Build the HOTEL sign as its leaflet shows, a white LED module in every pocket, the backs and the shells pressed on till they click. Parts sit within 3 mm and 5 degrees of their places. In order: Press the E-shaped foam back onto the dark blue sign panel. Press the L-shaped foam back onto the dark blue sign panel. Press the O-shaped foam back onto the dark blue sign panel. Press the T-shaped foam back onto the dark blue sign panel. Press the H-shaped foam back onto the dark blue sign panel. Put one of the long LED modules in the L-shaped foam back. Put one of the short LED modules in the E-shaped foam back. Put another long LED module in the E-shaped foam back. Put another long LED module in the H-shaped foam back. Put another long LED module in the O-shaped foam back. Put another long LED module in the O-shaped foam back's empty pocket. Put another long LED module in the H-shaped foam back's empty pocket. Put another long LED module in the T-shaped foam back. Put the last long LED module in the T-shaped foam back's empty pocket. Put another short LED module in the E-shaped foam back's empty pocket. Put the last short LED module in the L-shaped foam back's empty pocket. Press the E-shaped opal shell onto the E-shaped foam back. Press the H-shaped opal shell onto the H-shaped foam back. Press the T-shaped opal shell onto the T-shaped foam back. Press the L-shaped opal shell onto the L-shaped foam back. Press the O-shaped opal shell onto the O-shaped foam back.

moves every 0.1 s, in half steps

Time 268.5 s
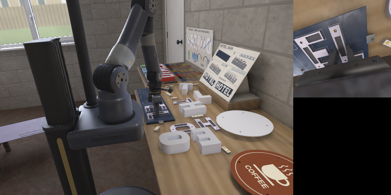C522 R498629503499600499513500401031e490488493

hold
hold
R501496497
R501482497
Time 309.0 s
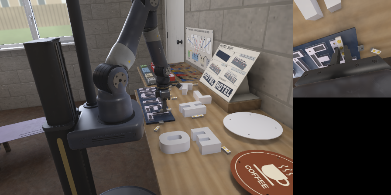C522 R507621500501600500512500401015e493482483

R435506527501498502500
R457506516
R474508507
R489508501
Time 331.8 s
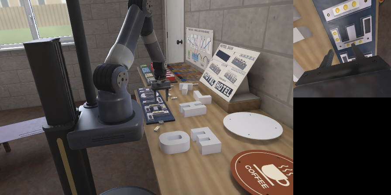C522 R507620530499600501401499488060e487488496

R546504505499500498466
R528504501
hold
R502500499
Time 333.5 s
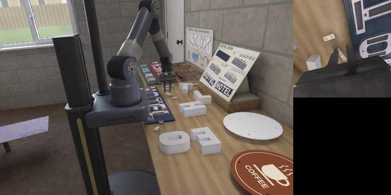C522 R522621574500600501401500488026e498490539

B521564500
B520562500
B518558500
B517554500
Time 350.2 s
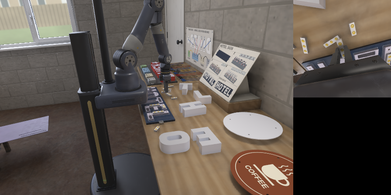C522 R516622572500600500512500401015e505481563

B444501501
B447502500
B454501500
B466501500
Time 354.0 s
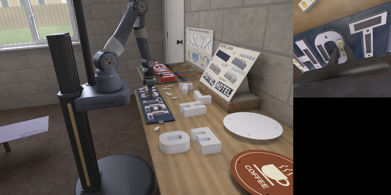C522 R491626569500600500512500401025e482485563

R500494500
R500482500
R505472504502502499500
R520466521502508499500
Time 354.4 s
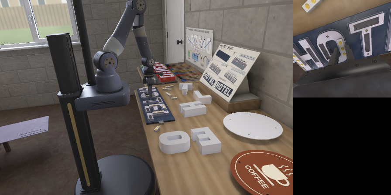C522 R491624569500600500512500401024e479482561

R538468541500514500500
R553482562500522500500
R563496573501526502503
R569506579501528502500
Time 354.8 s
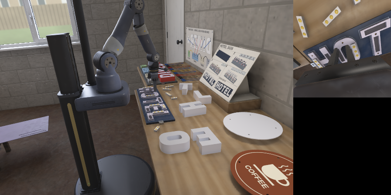C522 R502619582500600500497500400027e478482564

R566512578500528500500
R565516576500526500500
R563514573502524499500
R557512565502522499500
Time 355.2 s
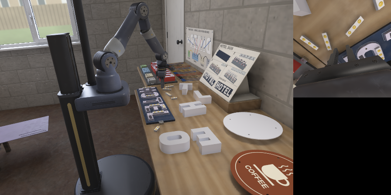C522 R517622599499600500477500403027e483492572

R542510550501518497500
R528508532501512497500
R516506517500506500500
R506504506
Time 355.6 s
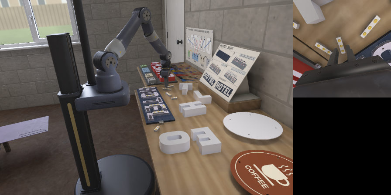C522 R524624607500600500468500405027e486497576

R500504500
R499500498502500499500
hold
hold
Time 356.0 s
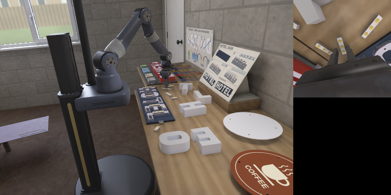C522 R524624607500600500467500405027e487498576

R499500498
R499512498
R499526498
R499528498
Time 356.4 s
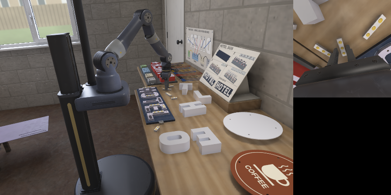C522 R524628607500600500467500405027e488500577

R498520496
R499510498
hold
hold
R498498496500500500481
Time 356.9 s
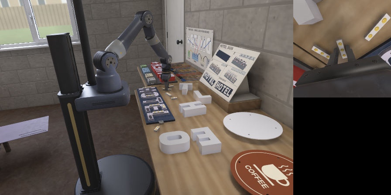C522 R524630608500600500467500405027e489502578

hold
hold
hold
hold
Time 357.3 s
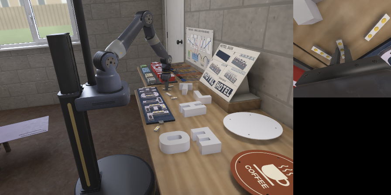C522 R524630607500600500467500405015e489502578

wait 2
R499496498
R499494498
R493482495
R483470489500494500500
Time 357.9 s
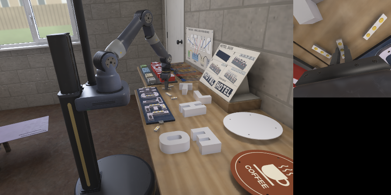C522 R523628607500600500468500405015e488501577

R462460475500486500500
R441460461500478500500
R424466450500472500500
R416478445500470500500
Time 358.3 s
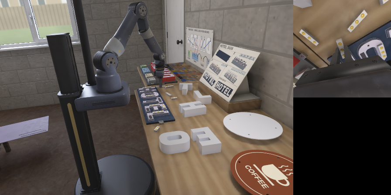C522 R510621598500600501485501401015e481490573

R414490444500468500500
R416500445500468500500
R427508452501474502500
R442510463499480503500
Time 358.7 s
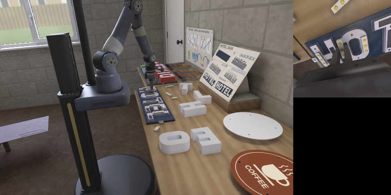C522 R493621587500600501507501400015e474484570

R464510474498486501500
R481510485500492500500
R492510493
R496506497
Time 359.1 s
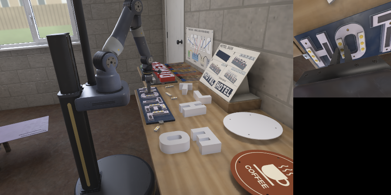C522 R489624585500600500512500401015e474484571

R499504498
hold
hold
hold
R499502498
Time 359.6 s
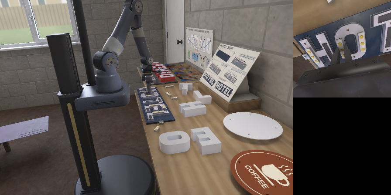C522 R489624585500600500512500401015e475485571

R499508498500498500500
R499508498
R499506498
R499506498
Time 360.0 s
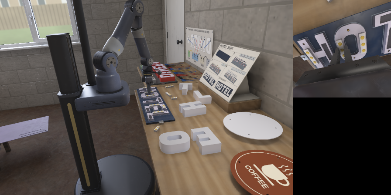C522 R489626585500600500513500401015e476486572

R499506498
R499504498
hold
hold
R499500498
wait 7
R499500498500500500510
R499500498500500500509
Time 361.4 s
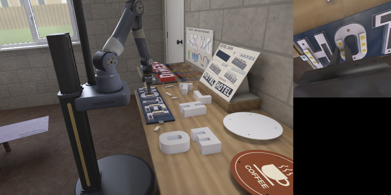C522 R489626585500600500513500401017e476486572

hold
hold
R500494500
R502482499
R507468505
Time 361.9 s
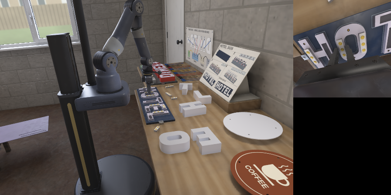C522 R489625585500600500513500401024e475485571

R528464524500498500500
R550470544500496500503
R570482560500494500500
R578496567500492500500
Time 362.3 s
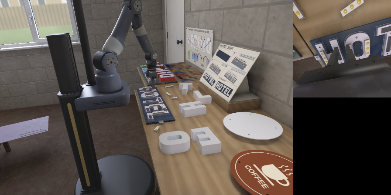C522 R499619594500600500516500401027e474484571

R581506572500492500500
R581512572502492499500
R581514572502492499500
R582514570502492499500
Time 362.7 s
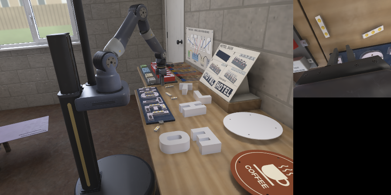C522 R517621610499600500522500402027e482494577

R569512558502494499500
R555510548501494497500
R537508532
R520506517500498500500
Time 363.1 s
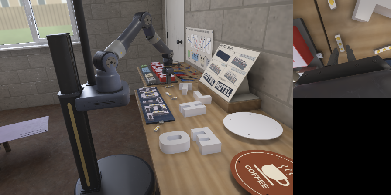C522 R529623621500600500526500403027e487504582

R508504507
hold
R499500498
hold
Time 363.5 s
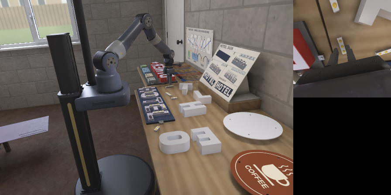C522 R531624622500600500526500403027e488506583

hold
R499500498
R499512498
R498524496
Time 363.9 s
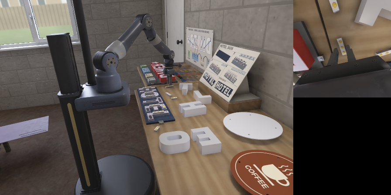C522 R531626622500600500526500403027e488506583

R496528497
R499520498
R499510498
hold
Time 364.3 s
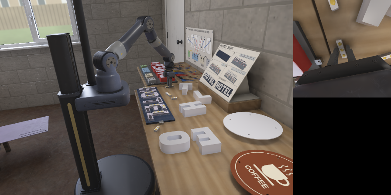C522 R531630622500600500526500403027e490509584

hold
R499498498502500499481
hold
R499498498500500500500
hold
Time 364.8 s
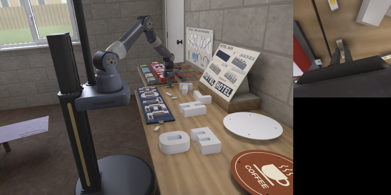C522 R531630622500600501526501403015e490509584

hold
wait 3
R496494497
R490484494
R481476490
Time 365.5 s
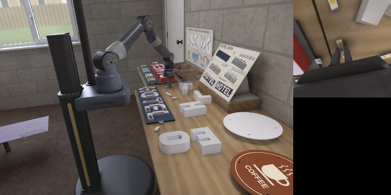C522 R530629622500600501526501403015e489508584

R460470476500504500500
R440466464500506500500
R426470458500506500500
R417478454500508500500
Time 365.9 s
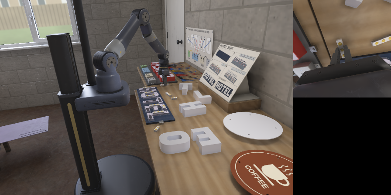C522 R518623615500600501523501403015e483497580

R415486450500508500500
R414490448498508501500
R416496452498508501500
R418500453501508502500
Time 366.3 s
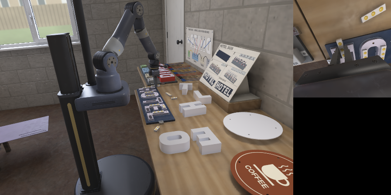C522 R500621605500600500517500401015e474488577

R431502460501506502500
R446506467500506500500
R466508479
R480508488
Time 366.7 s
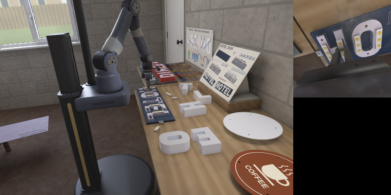C522 R488623598500600500513500401015e470485576

R492508493
R498506496
hold
R499500498
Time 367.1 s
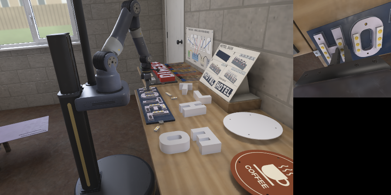C522 R487624597500600500513500401015e471486577

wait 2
R499502498
R499504498
R499506498
R499506498
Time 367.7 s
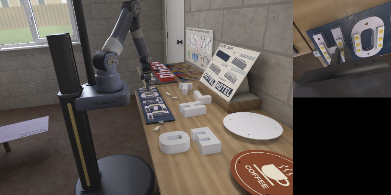C522 R487625597500600500513500401015e471487578

R499506498
R502504499
R499504498
hold
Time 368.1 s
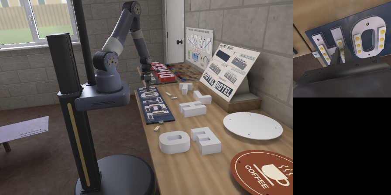C522 R487626597500600500513500401015e472488579

hold
R499498498
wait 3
R499500498500500500510
R499500498500500500509
hold
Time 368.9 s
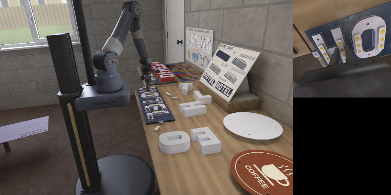C522 R487626597500600500513500401024e472488579

hold
R501492497
R504476498
R516464505
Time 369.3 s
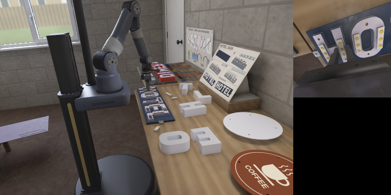C522 R488624597500600500513500401024e471486577

R542462516500498500500
R570470529500494500503
R590486538500494500500
R599500542500494500500
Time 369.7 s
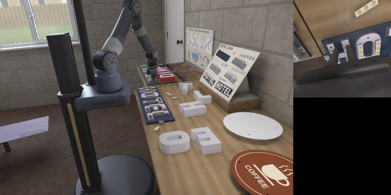C522 R498618602500600500515500401027e474486575

R601506546500492500500
R601508546500492500500
R602508543502492499500
R602508543502492499500
